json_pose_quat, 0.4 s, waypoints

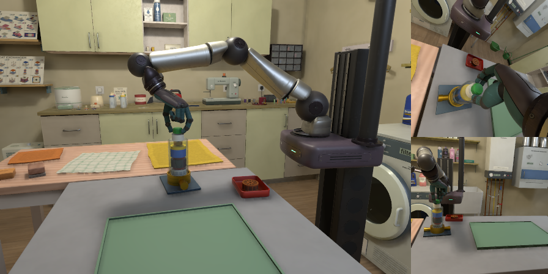R 559 68 1018, 0 0 -100, -96 28 0, 30, tips 15 24 124, 24 69 125, 7 69 125, -10 40 66, -22 39 59. Base. Camera 549 941 1187, -9 -97 -22, -100 10 0
{"arm": {"position": [0.559, 0.068, 1.018], "rotation": [0.002, 0.599, -0.801, -0.002], "gripper": 0.030, "thumb": [0.015, 0.024, 0.124], "index": [0.024, 0.069, 0.125], "middle": [0.007, 0.069, 0.125], "ring": [-0.010, 0.040, 0.066], "little": [-0.022, 0.039, 0.059]}, "base": [0.000, 0.000, 0.000]}

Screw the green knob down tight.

{"arm": {"rotation": [-0.001, 0.361, -0.932, 0.002], "gripper": 0.013, "thumb": [0.016, 0.032, 0.123], "index": [0.024, 0.065, 0.125], "middle": [0.006, 0.065, 0.124], "ring": [-0.010, 0.040, 0.065], "little": [-0.021, 0.039, 0.058]}}
